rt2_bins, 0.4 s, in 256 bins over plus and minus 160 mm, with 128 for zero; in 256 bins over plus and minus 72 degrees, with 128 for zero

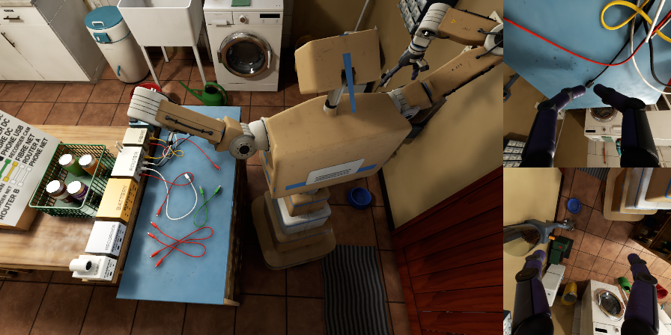R 227 -438 266, 0 0 -100, 0 100 0, 126, tips 0 -74 146, 0 74 147. L 329 484 91, 29 -29 -91, 54 84 -10, 12, tips 0 18 144, 0 -10 143. Base. Camera -453 344 1077, 47 -9 -88, -24 -97 -3

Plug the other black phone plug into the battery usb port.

0 128 128 128 128 128 128 0 128 128 128 128 128 128 152 124 120 136 131 95 211 128 131 130 128 120 131 128 128 128
